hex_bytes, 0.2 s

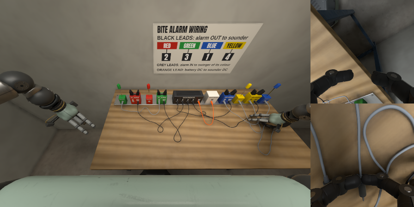R 755 658 326, 6 98 19, -80 -7 60, 0, tips 0 -11 129, 23 92 137, 0 6 131, -23 85 141. L -426 537 298, 13 99 8, -77 5 63, 25, tips 0 22 129, 23 -103 129, 0 -20 131, -23 -102 129. Base. Head 0 52. Camera 664, 0 79 62, 100 0 0

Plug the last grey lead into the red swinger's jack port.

7F68057FE800800800FFF80080E7F38008008008007E57F3800800800800800800800800800CDA800800800800800800800800800800800800800800800800800
